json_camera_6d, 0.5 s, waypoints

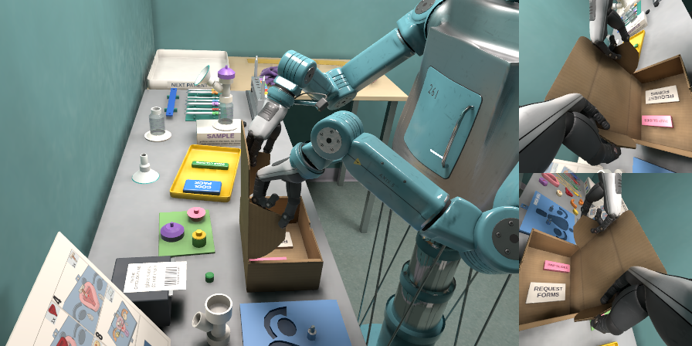R -1 -34 1000, -16 77 62, -64 40 -66, 14, tips 14 25 125, 15 65 126, 7 43 74. L 24 82 810, -13 92 37, 80 32 -52, 19, tips 14 -22 124, 15 -68 125, 6 -43 74. Base. Camera 684, 6 -85 -52
{"right": {"position": [-0.001, -0.034, 1.000], "rotation": [0.756, 0.497, -0.426, -0.636, 0.402, -0.659], "gripper": 0.014, "thumb": [0.014, 0.025, 0.125], "index": [0.015, 0.065, 0.126], "middle": [0.007, 0.043, 0.074]}, "left": {"position": [0.024, 0.082, 0.810], "rotation": [0.592, -0.229, 0.773, 0.796, 0.318, -0.515], "gripper": 0.019, "thumb": [0.014, -0.022, 0.124], "index": [0.015, -0.068, 0.125], "middle": [0.006, -0.043, 0.074]}, "base": [0.000, 0.000, 0.000]}

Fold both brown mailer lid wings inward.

{"right": {"position": [0.007, -0.029, 0.992], "rotation": [0.927, 0.342, -0.157, -0.317, 0.484, -0.815], "gripper": 0.007, "thumb": [0.015, 0.027, 0.125], "index": [0.016, 0.054, 0.125], "middle": [0.006, 0.043, 0.074]}, "left": {"position": [0.030, 0.077, 0.819], "rotation": [0.828, -0.084, 0.554, 0.526, 0.458, -0.717], "gripper": 0.015, "thumb": [0.015, -0.021, 0.124], "index": [0.016, -0.059, 0.126], "middle": [0.006, -0.043, 0.074]}, "base": [0.000, 0.000, 0.000]}
